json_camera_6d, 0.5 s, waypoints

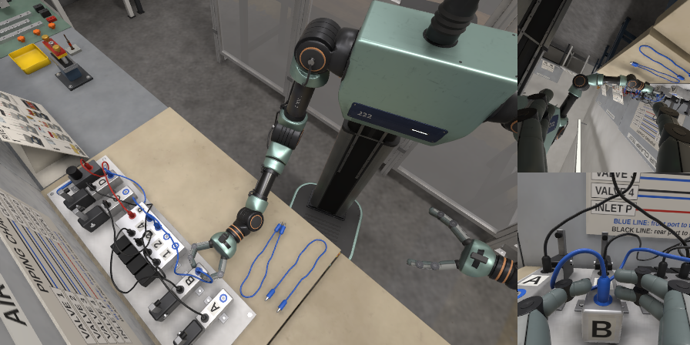R -189 299 845, -68 61 -40, -72 -65 24, 26, tips 0 -23 130, 12 20 130, -12 20 131. L 442 173 750, -75 -32 57, -46 88 -11, 126, tips 0 75 145, 12 -74 147, -12 -74 147. Base. Camera 1780, 2 -51 -86
{"right": {"position": [-0.189, 0.299, 0.845], "rotation": [0.107, -0.453, -0.885, -0.723, -0.646, 0.244], "gripper": 0.026, "thumb": [0.000, -0.023, 0.130], "index": [0.012, 0.020, 0.130], "middle": [-0.012, 0.020, 0.131]}, "left": {"position": [0.442, 0.173, 0.750], "rotation": [0.468, 0.346, 0.813, -0.459, 0.881, -0.111], "gripper": 0.126, "thumb": [0.000, 0.075, 0.145], "index": [0.012, -0.074, 0.147], "middle": [-0.012, -0.074, 0.147]}, "base": [0.000, 0.000, 0.000]}

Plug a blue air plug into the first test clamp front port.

{"right": {"position": [-0.099, 0.208, 0.856], "rotation": [0.246, -0.331, -0.911, -0.782, -0.623, 0.015], "gripper": 0.024, "thumb": [0.000, -0.021, 0.130], "index": [0.012, 0.020, 0.130], "middle": [-0.012, 0.021, 0.131]}, "left": {"position": [0.442, 0.173, 0.750], "rotation": [0.468, 0.348, 0.813, -0.459, 0.881, -0.113], "gripper": 0.126, "thumb": [0.000, 0.075, 0.145], "index": [0.012, -0.074, 0.147], "middle": [-0.012, -0.074, 0.147]}, "base": [0.000, 0.000, 0.000]}
